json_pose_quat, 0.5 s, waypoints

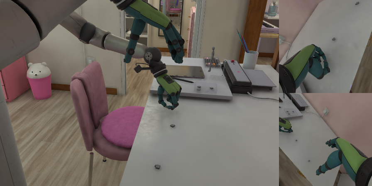R 554 0 1068, 0 0 -100, 93 38 0, 96, tips 15 -12 123, 21 106 124, 4 106 125, -13 107 122, -28 104 102. L 571 315 765, 0 1 -100, -85 53 0, 3, tips 18 -33 106, 19 -58 108, 6 -44 65, -10 -41 58, -22 -41 52. Camera 647 -549 1231, -20 89 -42, 98 22 1
{"right": {"position": [0.554, 0.000, 1.068], "rotation": [0.000, -0.558, -0.830, 0.000], "gripper": 0.096, "thumb": [0.015, -0.012, 0.123], "index": [0.021, 0.106, 0.124], "middle": [0.004, 0.106, 0.125], "ring": [-0.013, 0.107, 0.122], "little": [-0.028, 0.104, 0.102]}, "left": {"position": [0.571, 0.315, 0.765], "rotation": [0.001, -0.483, 0.876, 0.003], "gripper": 0.003, "thumb": [0.018, -0.033, 0.106], "index": [0.019, -0.058, 0.108], "middle": [0.006, -0.044, 0.065], "ring": [-0.010, -0.041, 0.058], "little": [-0.022, -0.041, 0.052]}}

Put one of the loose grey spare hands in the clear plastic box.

{"left": {"position": [0.590, 0.340, 0.842], "rotation": [0.002, -0.598, 0.801, 0.003], "gripper": 0.000, "thumb": [0.018, -0.036, 0.105], "index": [0.019, -0.055, 0.106], "middle": [0.006, -0.045, 0.064], "ring": [-0.010, -0.040, 0.059], "little": [-0.021, -0.040, 0.053]}}
